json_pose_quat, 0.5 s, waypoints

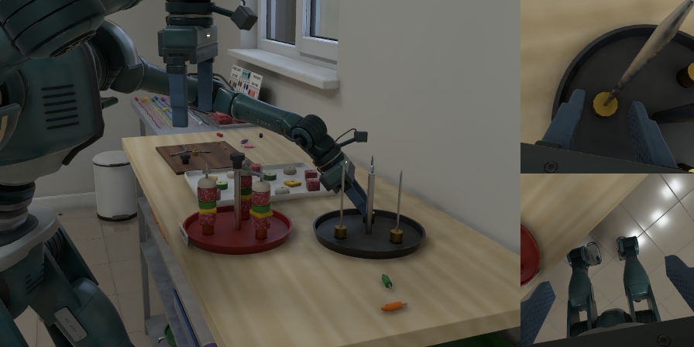R 346 -69 333, 0 0 -100, 0 -100 0, 110. L 600 364 45, 63 0 -78, 0 -100 0, 44. Base. Camera 603 -874 499, -18 94 -30, 98 19 0
{"right": {"position": [0.346, -0.069, 0.333], "rotation": [0.000, -1.000, 0.000, 0.001], "gripper": 0.110}, "left": {"position": [0.600, 0.364, 0.045], "rotation": [0.001, -0.943, 0.000, -0.332], "gripper": 0.044}, "base": [0.000, 0.000, 0.000]}

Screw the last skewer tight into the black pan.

{"right": {"position": [0.346, -0.069, 0.334]}, "left": {"position": [0.606, 0.363, 0.029], "rotation": [0.001, -0.924, -0.002, -0.382]}}
